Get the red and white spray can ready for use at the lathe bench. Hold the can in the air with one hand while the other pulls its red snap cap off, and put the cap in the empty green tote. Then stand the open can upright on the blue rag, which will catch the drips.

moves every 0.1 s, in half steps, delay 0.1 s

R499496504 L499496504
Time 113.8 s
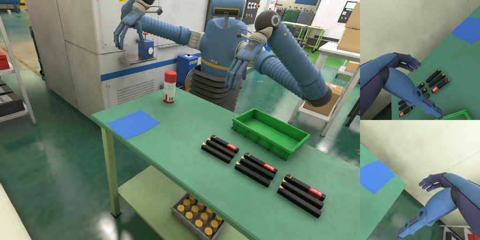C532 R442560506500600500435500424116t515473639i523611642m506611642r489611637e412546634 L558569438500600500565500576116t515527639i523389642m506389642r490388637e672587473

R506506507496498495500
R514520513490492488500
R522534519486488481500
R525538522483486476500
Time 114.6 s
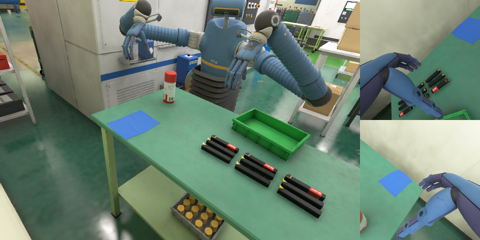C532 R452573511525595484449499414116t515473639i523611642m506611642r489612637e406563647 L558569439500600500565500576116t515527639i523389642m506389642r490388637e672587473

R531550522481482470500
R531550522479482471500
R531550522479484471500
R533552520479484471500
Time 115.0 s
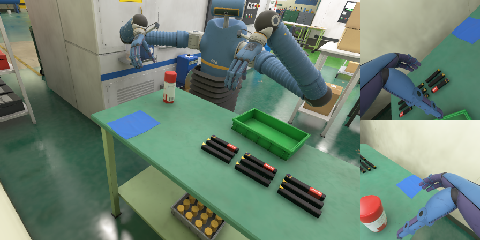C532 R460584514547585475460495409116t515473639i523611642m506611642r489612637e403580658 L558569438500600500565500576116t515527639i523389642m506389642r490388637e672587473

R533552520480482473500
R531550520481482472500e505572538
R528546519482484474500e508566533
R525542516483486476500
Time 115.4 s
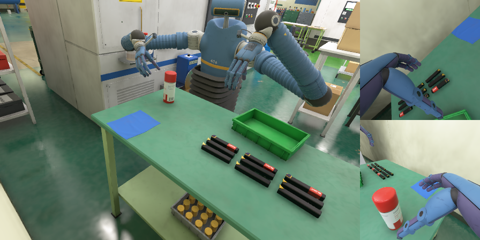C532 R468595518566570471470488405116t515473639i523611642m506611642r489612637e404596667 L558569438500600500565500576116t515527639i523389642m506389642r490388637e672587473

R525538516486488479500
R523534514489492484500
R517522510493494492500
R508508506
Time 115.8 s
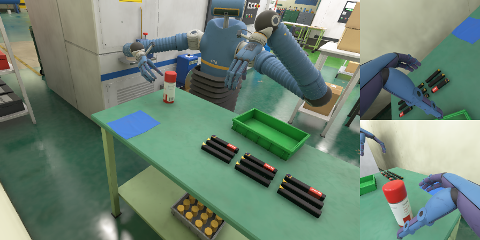C532 R474603521576557470476482405116t515473639i523611642m506611642r489612637e406609673 L558569438500600500565500576116t515527639i523389642m506389642r490388637e672587473

R501500504499500498500
hold
hold
R513508496t500503501i500496500m500496500r500496500 Lt500497501i500504500m500504500r500504500
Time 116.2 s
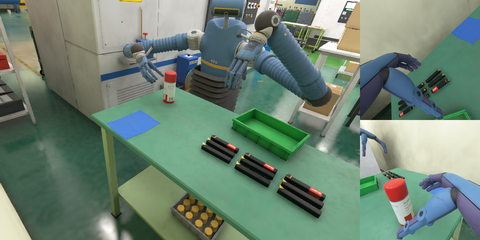C532 R474603521577557470476482405116t515473639i523611642m506611642r489612637e406609673 L558569438500600500565500576116t515527639i523389642m506389642r490388637e672587473

R535526486502500499500t500504502i500495500m500495500r500495500 Lt500496502i500505500m500505500r500505500
R553540480i500495500m500495500r500495500 Li500505500m500505500r500505500
R560544478t500505502i500495500m500495500r500495500 Lt500495502i500501500m500500501
R558540479t500505501i500495500m500495500r500495500e510524462 Lt500498501i500501500m500501500
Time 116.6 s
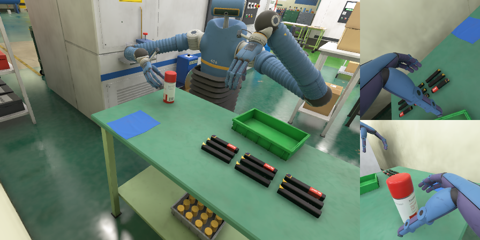C532 R483610517577557471476483404113t515477640i523605642m506605642r490606637e407612669 L558569438500600500565500576113t515523640i523395642m506394642r490394637e672587473

R551534483t500506501i500495500m500495500r500495500e510520464
R538524489i500495500m500495500r500495500
R526516495t500504500i500495500m500495500r500495500
R514508498i500495500m500495500r500495500 L488490516498504501500
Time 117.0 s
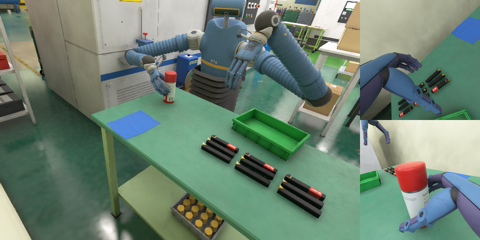C532 R493618513577557471476483404098t515485642i523597642m506598642r490598637e409617661 L558569438500600500565500576111t515521641i523395642m506395642r490394637e672587473

Rt500503499i500495500m500495500r500495500 L471482536497510503500
Rt499502502i500495500m500495500r500495500 L455476553497514505500
R499496502t499503500i500495500m500495500r500495500 L446472566496518507500
Rt500506499i500495500m500495500r500495500 L442470571496522507500
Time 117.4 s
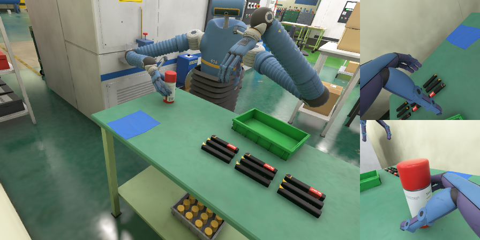C532 R494618513577557471476483404088t515488643i523590642m506591642r490592637e409617661 L549565448497600498572504569111t515521641i523395642m506395642r490394637e665587471

Ri500495500m500495500r500495500 L440470574496522507500
Rt500505498i500495500m500495500r500495500 L438470574496522507500e448498486
Rt500505500i500495500m500495500r500495500 L436470575496522509500
Rt500499500i500495500m500495500r500495500 L438468574496522509500
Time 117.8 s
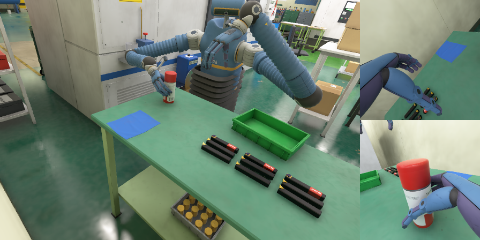C532 R494618513577557471476483404078t515492641i523585642m506586642r490586637e409617661 L538560462491600496581509558111t515521641i523395642m506395642r490394637e657587469

R501498502t500499500i500495500m501500500r500495500 L438470574496522507500
Rt500508502m500498499r500499500 L436470575496522507500
Rt500524505i499490499m500495499r500498500 L436470573496522509500
R501490504t501538506i499483497m500490498r500496499 L438470574496522509500
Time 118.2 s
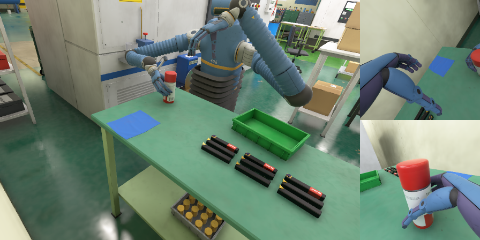C532 R494618512577557470476483404075t515493642i523581642m506584642r490583638e409617661 L524554477485599495589516543111t515521641i523395642m506395642r490394637e644586466

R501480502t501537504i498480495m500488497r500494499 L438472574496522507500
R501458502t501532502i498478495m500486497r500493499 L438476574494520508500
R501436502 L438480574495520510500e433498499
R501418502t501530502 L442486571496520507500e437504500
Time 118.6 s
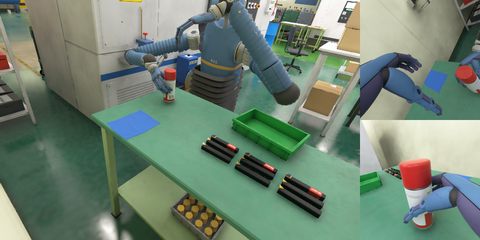C532 R493613512577556471476483404068t514501644i522582642m506585642r489584638e409616660 L510549493478597494593523528111t515521641i523395642m506395642r490394637e628585465

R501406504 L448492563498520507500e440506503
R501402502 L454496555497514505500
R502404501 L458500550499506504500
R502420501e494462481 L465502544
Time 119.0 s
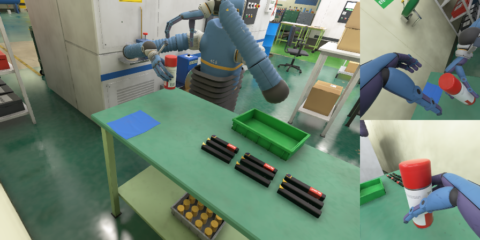C532 R493594513577557470476483404067t514501645i522582642m506585642r489584638e407607656 L498548506473596495595527516111t515521641i523395642m506395642r490394637e615584466

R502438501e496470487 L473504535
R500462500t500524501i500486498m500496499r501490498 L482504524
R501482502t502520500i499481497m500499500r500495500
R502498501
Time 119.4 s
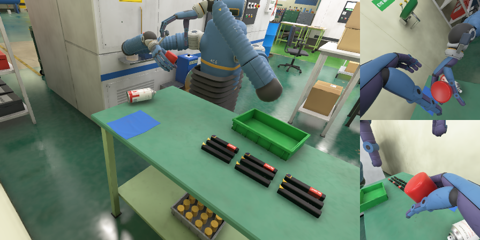C532 R493583513577556470476483404047t513513647i523577640m506572640r490575636e406600654 L493549512473596495595528516111t515521641i523395642m506395642r490394637e608584466

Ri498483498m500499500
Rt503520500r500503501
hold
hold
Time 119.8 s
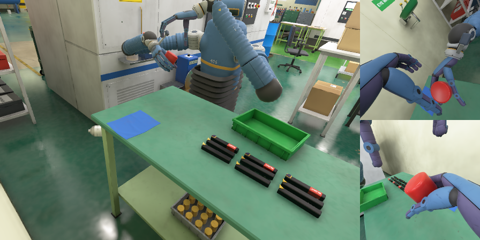C532 R493583513577557470476483404049t513511646i523579641m506571640r490575637e406600654 L493549512473596495595528516111t515521641i523395642m506395642r490394637e607584467

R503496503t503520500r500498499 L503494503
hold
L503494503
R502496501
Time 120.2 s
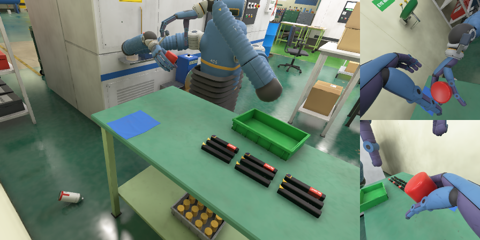C532 R494583513577557470476483404050t514510646i523580641m506571640r490574637e406600654 L493549512473596495595528516111t515521641i523395642m506395642r490394637e607584466

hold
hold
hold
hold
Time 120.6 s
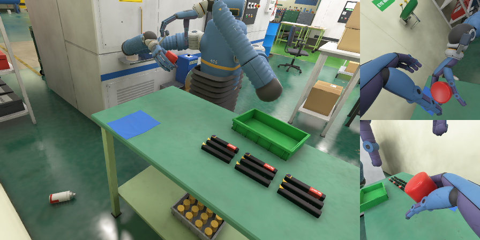C532 R494583513577557470476483404050t514510646i523580641m506571640r490574637e406600654 L493549512473596495595528516111t515521641i523395642m506395642r490394637e607583467

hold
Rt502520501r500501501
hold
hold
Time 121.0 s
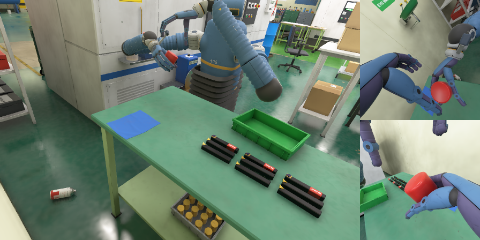C532 R494583513577557470476483404049t514511646i523580641m506571640r490575637e406600654 L493549512473596495595528516111t515521641i523395642m506395642r490394637e607583467

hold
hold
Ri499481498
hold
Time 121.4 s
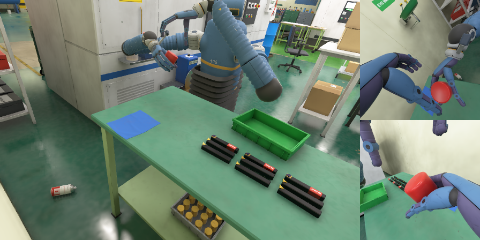C532 R494583513577556470476483404048t514512647i523580641m506571640r490575638e406600654 L493549512473596495595528516111t515521641i523395642m506395642r490394637e607583467

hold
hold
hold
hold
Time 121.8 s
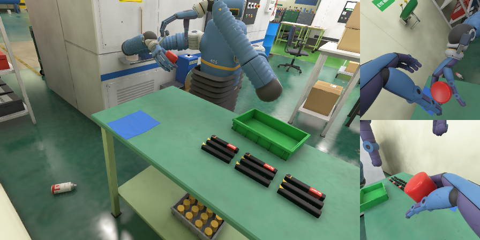C532 R494583513577556470476483404049t514512647i524580641m506571640r490575638e406600654 L493549512473596495595528516111t515521641i523395642m506395642r490394637e607583467

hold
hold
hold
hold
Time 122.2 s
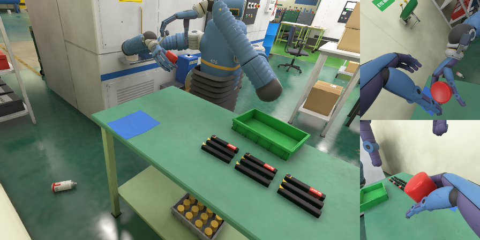C532 R494583513577556470476483404049t514512647i524580641m506571640r490575638e406600654 L493549512473596495595528516111t515521641i523395642m506395642r490394637e607583467

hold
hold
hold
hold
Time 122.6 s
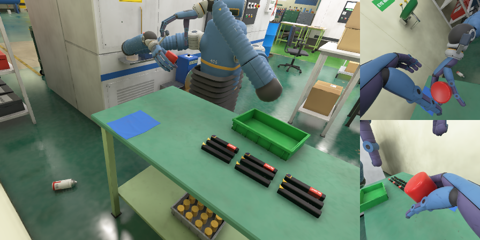C532 R494583513577556470476483404049t514512647i524580641m506571640r490575638e406600654 L493549512473596495595528516111t515521641i523395642m506395642r490394637e607583467

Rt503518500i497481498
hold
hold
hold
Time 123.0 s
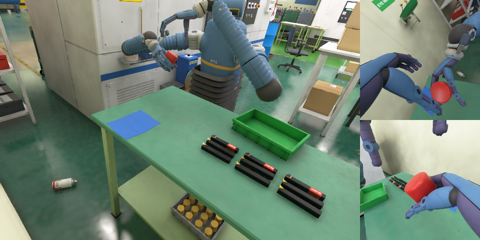C532 R494583513577556470476483404050t514511646i522580641m506571640r490575638e406600654 L493549512473596495595528516111t515521641i523395642m506395642r490394637e607583467

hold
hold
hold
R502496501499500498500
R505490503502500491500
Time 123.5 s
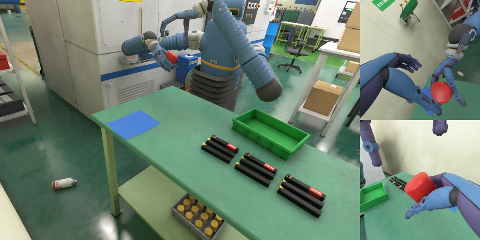C532 R494583513577556470476483404050t514510646i522580641m506571640r490575638e406600654 L493549512473596495595528516111t515521641i523395642m506395642r490394637e607583467

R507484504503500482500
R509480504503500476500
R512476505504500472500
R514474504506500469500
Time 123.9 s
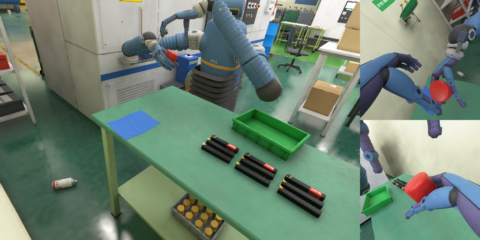C532 R495580513583548471474488404050t514510646i522580641m506571640r490575638e406603654 L493549512473596495595528516111t515521641i523395642m506395642r490394637e607583466

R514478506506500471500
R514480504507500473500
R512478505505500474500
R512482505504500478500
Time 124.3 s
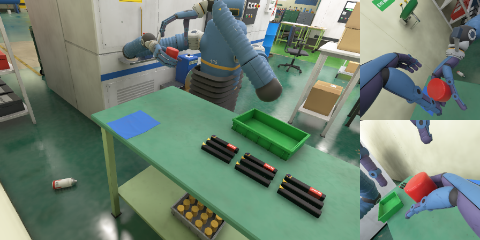C532 R498575514592530473472498404050t514510646i522580641m506571640r490575638e407607654 L493549512473596495595528516111t515521641i523395642m506395642r490394637e607583466

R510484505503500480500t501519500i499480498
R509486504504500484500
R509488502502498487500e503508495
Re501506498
